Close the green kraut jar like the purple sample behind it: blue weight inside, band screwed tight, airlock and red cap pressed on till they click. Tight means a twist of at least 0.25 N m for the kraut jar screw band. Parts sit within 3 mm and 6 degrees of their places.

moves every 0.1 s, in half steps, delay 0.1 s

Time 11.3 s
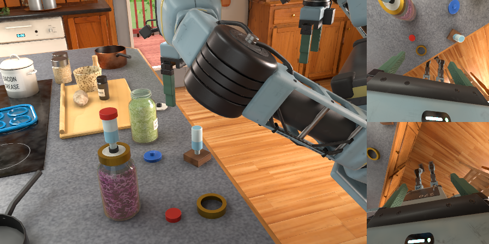C527 R580571475500600499552501585110e621533539 L498578435500600500552500586110e513539362

hold
B500499501
B501497503
B503495505
B504492508
B506489510
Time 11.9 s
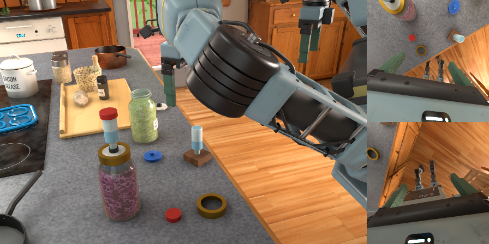C527 R580571476500600499551501586110e619532542 L498578435500600500550500586110e514539362

B507486513
B508484516
B509481518
B511479520
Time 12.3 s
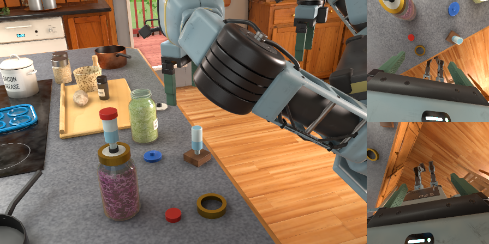C527 R578571482500600499547501588110e614532549 L498578437500600500546500589110e517539365

B512477522
B513475525
B514472527
B515470528
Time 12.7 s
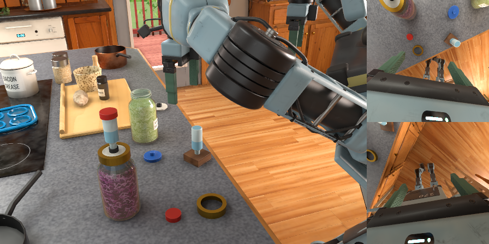C527 R574571490500600499540501592110e605532560 L497578440500600500539500592110e522539369

B516469530
B517468532
B518466533
B519464534
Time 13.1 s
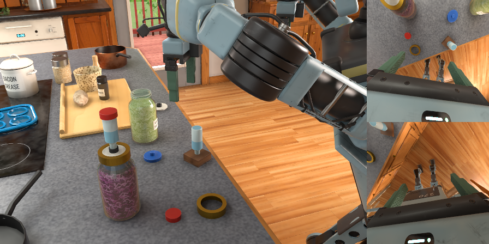C527 R568571501500600499531501595110e592532573 L496578443500600500531500595110e528539375

B520464535
B520463536
B520462537
B520461538
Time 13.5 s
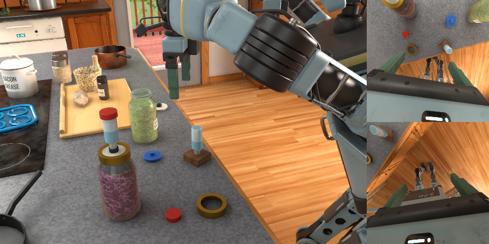C527 R559571512501600499521501598110e576533587 L495578447500600500520500598110e533539383

B521461538
B521461538
B521461538
B520461538
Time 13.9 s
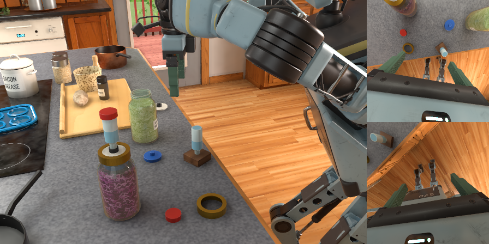C527 R550571523501600499509501600110e557533599 L493578451500600500508500600110e539539391

B520461538
B520462537
B520463536
B519464535
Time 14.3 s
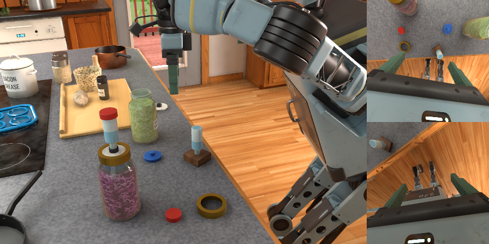C527 R539571533501600499498501600110e538532609 L491578455500600500497500600110e543539400

B519465534
B518466533
B517467532
B516469530
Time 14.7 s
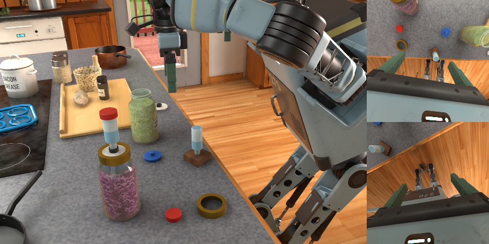C527 R530571539501600499489501599110e524532614 L488578457500600500488500599110e545539407

B515471528
B514473526
B513475525
B512477522
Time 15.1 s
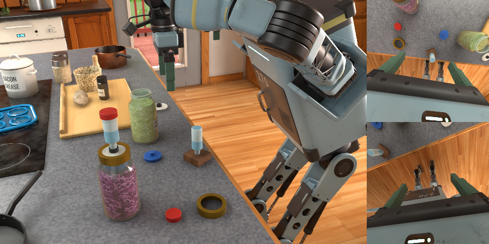C527 R519571545501600499480501598110e505533620 L486578459500600500479500598110e548539416

B510479520
B509482518
B508484516
B507487513
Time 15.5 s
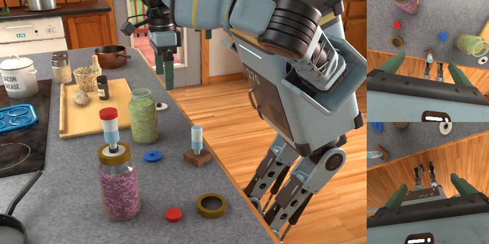C527 R514571548501600499475501597110e497533621 L485578461500600500474500597110e548539420

B505489510
B504492507
B503495505
B501498503
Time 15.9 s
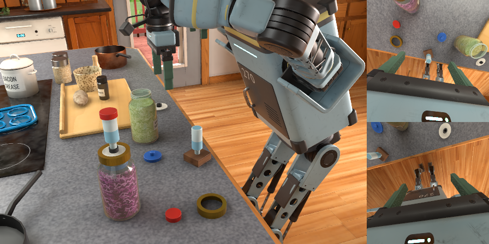C527 R510571549501600499472501596110e491533622 L484578461500600500471500596110e549539422

hold
hold
hold
hold
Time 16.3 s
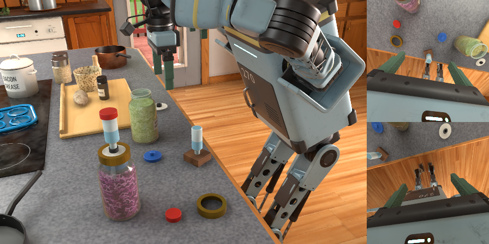C527 R511571549501600499472501596110e490533622 L484578461500600500471500596110e549539423

hold
hold
hold
R488520507500500500460 L498512504500508500460
R473542515500500500460 L494526508500518500460
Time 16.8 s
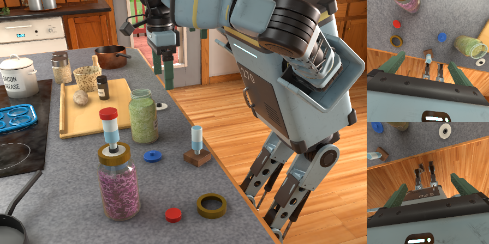C527 R510571549501600499472501596110e490533622 L484578461500600500471500596110e549539423

R457564523500500500460 L487538513500528500460
R448576528500500500460e482550538 L486546517500534500460
R445582530500500500470e486552540 L487550519500538500468
R445584530e488556541 L488550517500538500500
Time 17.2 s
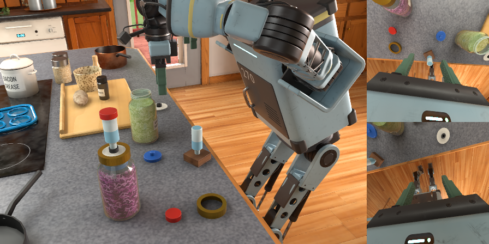C527 R501586554501600499472501596054e485544631 L482587464500600500493500600053e545544422

R446586532501500502500e489558537 L488550517500538500500
R445584530e492556538 L487548516500538500500
R445584530e495556535 L487550516500536500500
R445584530e498554533 L486550517500536500500
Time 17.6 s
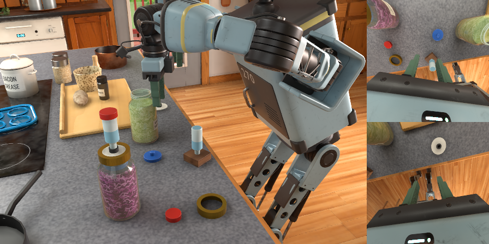C527 R489605561501600500472501596045e483557639 L479597468500600500522500598042e540549423

R446586532e500550531 L488552517500536500500
R445580530501500502500 L487546519501538502500
R452574527 L488550517500538500500
R460562523 L487550516500536500500
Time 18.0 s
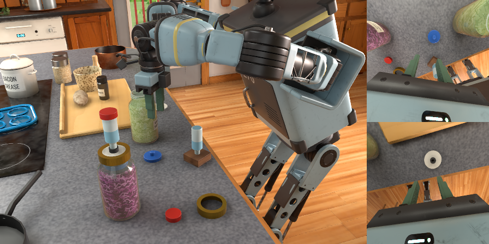C527 R477623567501600500471500596045e484567645 L476608472500600500548500588042e536555424

R470544517 L487550516500536500500e481520508
R481528511 L488550517500538500500
R491512505 L487548516501536502500
R498504501 L487548516501536502500
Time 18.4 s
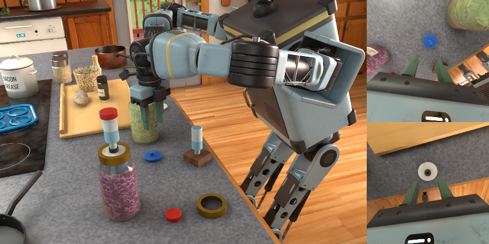C527 R471631570500600500472500596045e484571646 L473619475501600500571500571042e531560426

L489544515500534500500
L490538513500528500500
L492528509500520500500
L495518507498512501500
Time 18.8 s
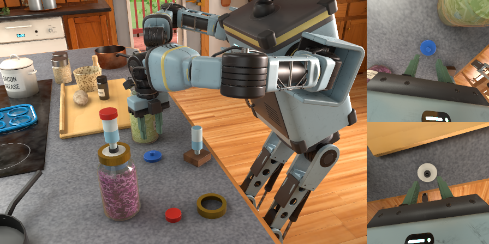C527 R471632570500600500472500596045e484571646 L471628478501600500585499553042e528565428

L498508504498506501500
hold
hold
hold
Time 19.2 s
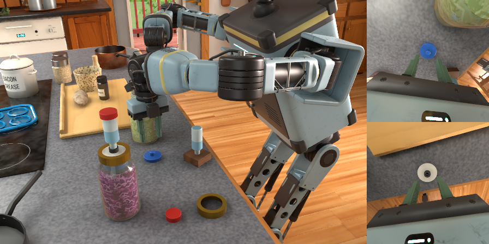C527 R471632570500600500472500596045e484571646 L470630479500600499587500549042e528566428

R502520499 L502518499e500500500
R502538499 L502538499503500500500
R502550499 L501548502
R500550497 L500548500
R500546500 L500546500
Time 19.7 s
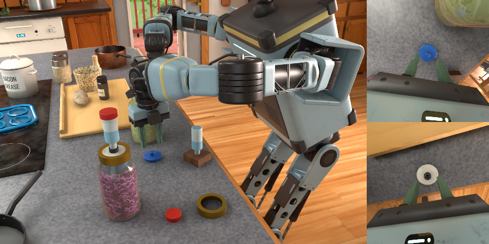C527 R472638570500600500471500596045e483574646 L470636479500600501587500549042e527569428

R500536500 L500536500
R500520500 L500520500
R500506500500498500500
hold
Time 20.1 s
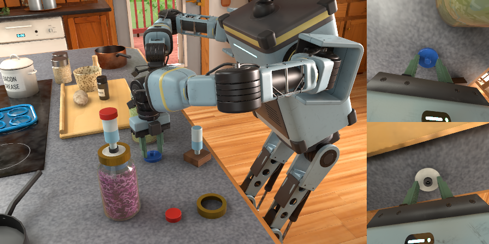C527 R472646570500600500472500596045e483578645 L470644479500600501587500549042e526573428

hold
R500500500500500500460 L500500500500500500460
R500500500500500500460 L500500500500500500460
R500500500500500500461 L500500500500500500463
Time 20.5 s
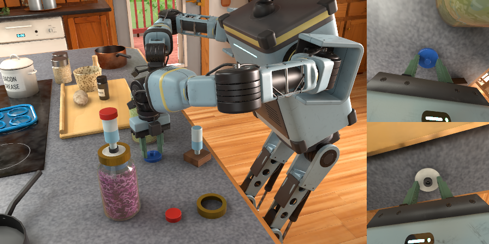C527 R472646570500600500471500596031e483578645 L470644479500600501587500549029e526573428

hold
hold
hold
L500496500
L498478501
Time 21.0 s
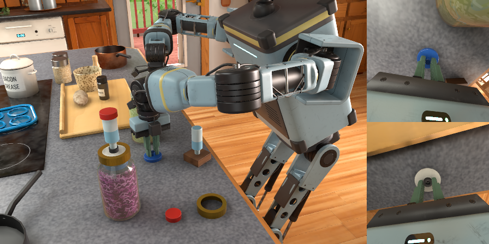C527 R472646570500600500471500596020e483578645 L470644479500600501587500549014e526573428

L500454503
L498430507e504460505
Re499492498 L495414509e503452510
L495404512e502450514
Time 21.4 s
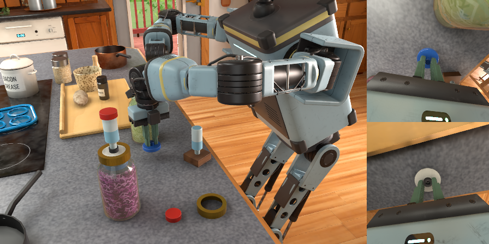C527 R472646570500600500471500596020e483577645 L470630480500600501587500549014e527565429

L494404515
L494404518
L492408522
L487416537
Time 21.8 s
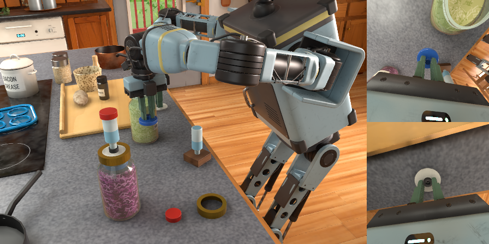C527 R472646570500600500471500596020e483576645 L469612483500600501587500549014e527558432

L481428555e476464556
L475452573e470470570
L470474585e466482578
L469492591
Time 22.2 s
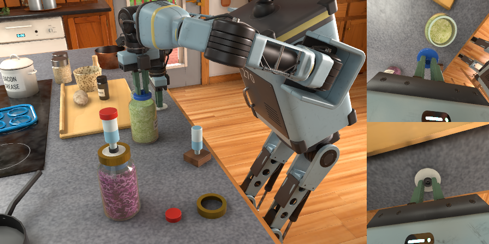C527 R472646570500600500471500596020e483577645 L464598499501600501587499549014e521550447

L469498588498498501500
L474500579
L478500565
L484500547
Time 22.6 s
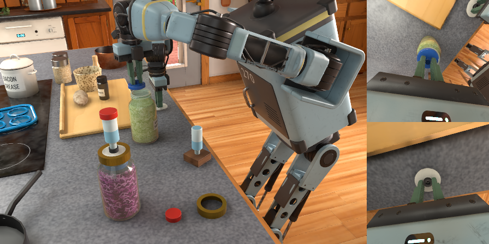C527 R472646570500600500471500596020e483577645 L458598516500600500587500549014e514552464

L489500530e494500534
L496500514e500494516
hold
L500498500
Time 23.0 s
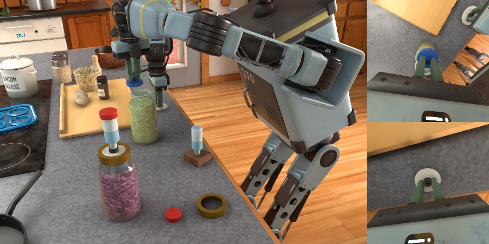C527 R472646570500600500471500596020e483577645 L456598520500600500587500549014e513551469

hold
hold
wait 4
L508500485
L515502472
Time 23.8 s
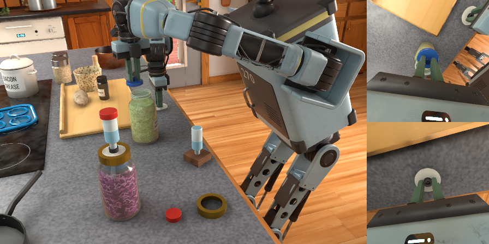C527 R472646570500600500471500596020e483577645 L457598519500600500587500549014e514551467

L520502465
L522502466
L517502473
L512504480
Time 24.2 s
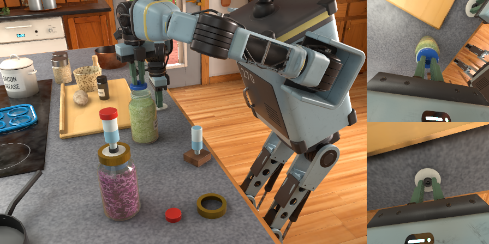C527 R472646570500600500471500596020e483577645 L461599512500600500587500549014e516551458

L507510489
L502514496
L500516500
L500518503
